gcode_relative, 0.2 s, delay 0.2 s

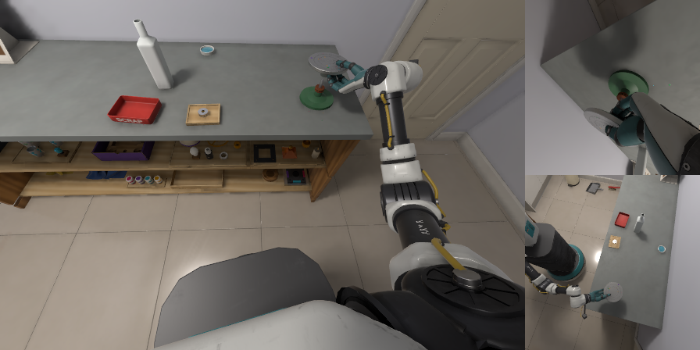R 699 -434 154, 94 31 13, 14 0 -99, 6, tips 16 43 123, 21 64 125, 4 63 124, -13 61 121, -27 60 109. Base. Camera 141 -23 512, 48 -14 -87, -23 -97 3

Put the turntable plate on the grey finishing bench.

G91 G1 X-5.4 Y15.1 Z-0.2 A0.4 B0.2 C2.5 S0.0
